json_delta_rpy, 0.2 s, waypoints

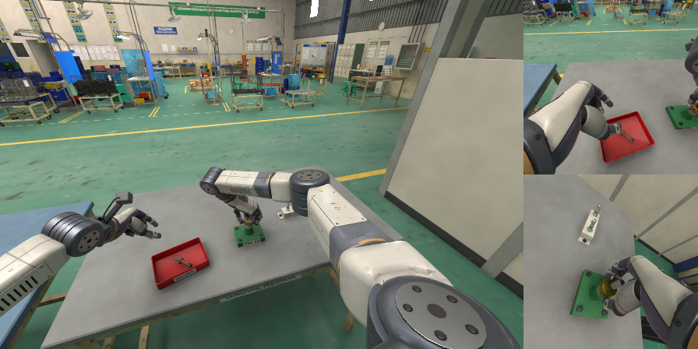R 580 -411 88, 0 -1 -100, -63 -77 1, 34, tips 10 22 123, 25 74 126, 6 69 125, -10 43 56, -22 42 51. L 656 -117 188, -9 -56 -82, -98 18 -1, 22, tips 15 -21 124, 15 -73 126, 6 -43 74, -10 -40 66, -22 -39 60. Base. Camera 117 -61 645, 63 -58 -52, -67 -74 0

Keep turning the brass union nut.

{"right": {"position": {"x": -1.4, "y": -0.1, "z": 1.0}, "rotation": {"roll": 0.0, "pitch": 0.0, "yaw": 22.0}, "grip": 0.46, "thumb": {"thumb_x": 3.8, "thumb_y": -5.8, "thumb_z": 1.0}, "index": {"index_x": -1.0, "index_y": 1.0, "index_z": 0.0}, "middle": {"middle_x": 1.0, "middle_y": 8.0, "middle_z": 0.0}, "ring": {"ring_x": 0.0, "ring_y": -1.0, "ring_z": 5.0}, "little": {"little_x": 0.0, "little_y": -1.0, "little_z": 4.0}}, "left": {"position": {"x": -0.1, "y": 0.1, "z": 0.1}, "thumb": {"thumb_x": 0.1, "thumb_y": -0.1, "thumb_z": 0.0}, "index": {"index_x": -0.1, "index_y": -0.2, "index_z": 0.1}, "middle": {"middle_x": 0.0, "middle_y": -0.1, "middle_z": 0.3}, "ring": {"ring_x": 0.0, "ring_y": 0.0, "ring_z": 0.1}, "little": {"little_x": 0.2, "little_y": 0.0, "little_z": 0.0}}}
